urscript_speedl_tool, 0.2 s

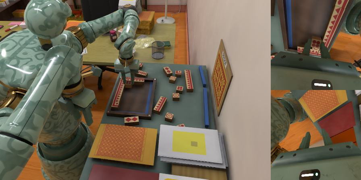R -189 470 393, 0 100 -1, 87 0 -49, 39. L -72 638 760, -1 100 0, -99 -1 16, 30. Base. Camera 1511, -4 68 74, 100 6 0

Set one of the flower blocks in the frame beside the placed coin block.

speedl(in_tool([0.000, 0.000, 0.000, 0.00, 0.00, 0.00]), a=5) # right
rq_move(164) # right
speedl(in_tool([0.008, -0.007, 0.073, 0.03, -0.02, 0.04]), a=5) # left
rq_move(255) # left
set_base([0.000, 0.000, 0.00])
